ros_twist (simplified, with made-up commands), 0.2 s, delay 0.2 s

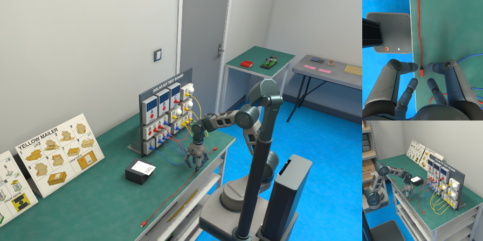R 379 -123 59, 0 2 -100, 72 -69 -1, 40, tips 0 -28 157, 28 0 158, 0 30 157, -30 0 158. Base. Camera -319 1044 1214, 49 -69 -53, -80 -60 4

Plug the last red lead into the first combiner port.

twist: {linear: {x: -0.004, y: -0.001, z: -0.056}, angular: {x: 0.00, y: 0.00, z: 0.00}}
gripper: {position: 0.040}
thumb: {thumb_x: 0.000, thumb_y: 0.000, thumb_z: 0.000}
index: {index_x: 0.000, index_y: 0.000, index_z: 0.000}
middle: {middle_x: 0.000, middle_y: 0.000, middle_z: 0.000}
ring: {ring_x: 0.000, ring_y: 0.000, ring_z: 0.000}
cmd_vel: {linear: {x: 0.000, y: 0.000}, angular: {z: 0.00}}
